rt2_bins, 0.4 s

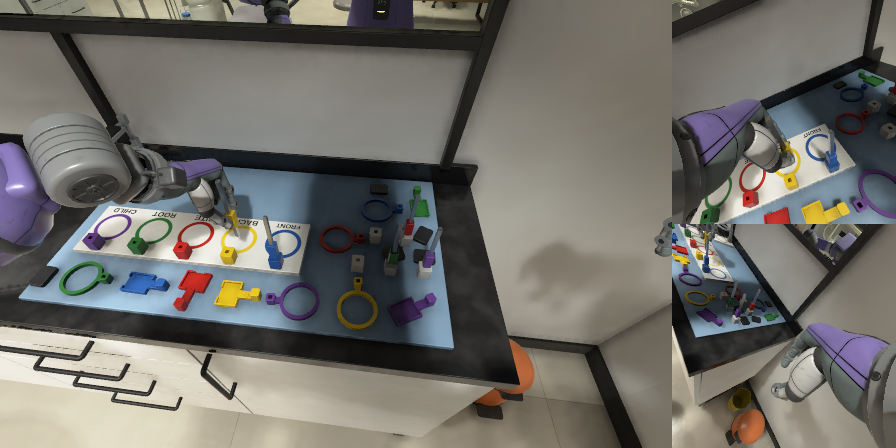R 345 -372 204, 0 0 -100, 84 54 0, 17, tips 15 24 124, 15 69 125, 7 43 74, -10 40 66. L 427 216 126, 0 -25 -97, -100 1 -1, 2, tips 15 -34 124, 16 -58 125, 7 -44 63, -10 -43 56. Base. Head 6 49. Camera 105 9 497, 65 7 -75, 10 -99 0

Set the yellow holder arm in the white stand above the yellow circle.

0 128 128 128 128 128 128 210 128 128 128 128 128 128 128 128 128 128 128 128 119 141 116 128 128 128 255 128 128 128 128 128 128 128 128 128 128 128 128 128 128 128 128 128
